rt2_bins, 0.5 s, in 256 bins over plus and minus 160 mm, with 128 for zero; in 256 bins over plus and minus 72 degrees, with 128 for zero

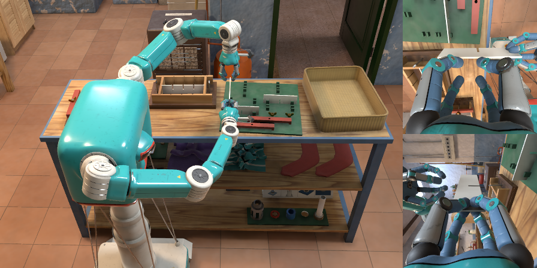R 448 282 206, 1 100 0, -71 1 -70, 2, tips 0 -9 122, 9 0 123, 0 7 123, -7 0 122. L 448 375 279, 0 1 -100, 68 -74 -1, 32, tips 0 23 123, 22 0 123, 0 -23 123, -22 0 123. Base. Camera 429 -1112 1240, -6 75 -65, 100 4 -4

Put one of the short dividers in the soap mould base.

0 128 128 128 128 128 128 255 128 128 128 128 129 128 128 128 128 128 128 128 131 141 100 129 129 129 190 128 128 128 128 128 128 128 128 128 128 128 128 128 128 128
